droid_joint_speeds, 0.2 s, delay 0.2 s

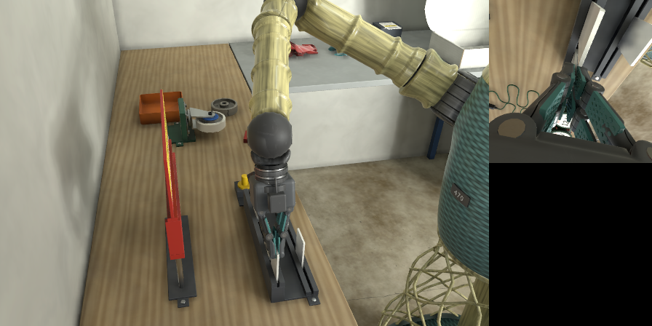R joints 121 31 64 114 -64 -58 -15, 644 32 124, 1 25 -97, -100 5 1, 3. Torso joints 574. Camera 852 672 762, -19 -82 -55, -97 23 -1

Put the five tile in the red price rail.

[0.08, 0.05, 0.18, -0.23, 0.23, -0.31, -0.21, 1.00, -0.001]
